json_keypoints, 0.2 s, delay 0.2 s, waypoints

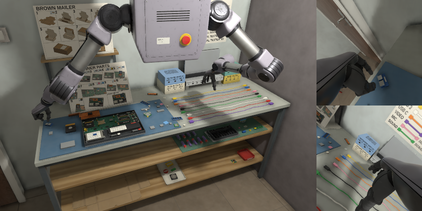R 320 -370 173, 0 0 -100, 97 25 0, 96, tips 15 -12 123, 26 105 124, 5 106 125, -16 106 122, -40 102 103. L 281 670 58, 0 -2 -100, -22 -97 2, 11, tips 15 -29 124, 22 -65 125, 5 -44 74, -11 -40 66, -27 -37 60. Base. Camera -918 222 814, 84 -17 -52, -20 -98 0
{"right": {"points": [319.7, -370.2, 292.6, 263.8, -384.4, 172.4, 376.3, -355.8, 172.8], "thumb": [15.0, -12.0, 123.1], "index": [25.9, 105.5, 124.4], "middle": [5.0, 106.3, 125.3], "ring": [-16.1, 106.2, 121.7], "little": [-39.7, 102.0, 103.2]}, "left": {"points": [280.5, 673.0, 178.4, 277.3, 655.4, 58.8, 284.1, 685.1, 58.1], "thumb": [14.9, -28.7, 123.9], "index": [22.0, -64.8, 125.4], "middle": [5.0, -43.6, 74.1], "ring": [-11.3, -40.0, 66.1], "little": [-27.0, -37.5, 59.6]}, "base": [0.0, 0.0, 0.000]}

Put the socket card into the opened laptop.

{"right": {"points": [319.0, -370.5, 293.3, 263.3, -384.3, 173.0, 375.7, -355.8, 173.6], "thumb": [15.0, -11.9, 123.1], "index": [25.9, 105.4, 124.4], "middle": [5.0, 106.2, 125.3], "ring": [-16.1, 106.2, 121.8]}, "left": {"points": [281.4, 674.1, 178.7, 278.5, 657.3, 59.0, 284.7, 686.1, 58.4], "thumb": [15.0, -28.7, 123.9], "index": [22.0, -64.9, 125.4], "middle": [5.0, -43.6, 73.7], "ring": [-11.6, -40.7, 65.4], "little": [-27.3, -37.4, 59.7]}, "base": [-0.3, -0.1, 0.000]}
